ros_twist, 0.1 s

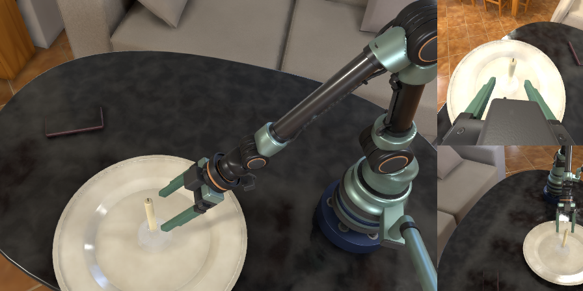R 408 160 141, 62 24 -74, 37 -93 0, 65. Camera 257 496 850, 10 -59 -80, -97 -24 5

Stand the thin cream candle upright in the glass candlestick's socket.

twist: {linear: {x: -0.085, y: -0.041, z: 0.134}, angular: {x: -0.23, y: 0.57, z: 0.00}}
gripper: {position: 0.075}
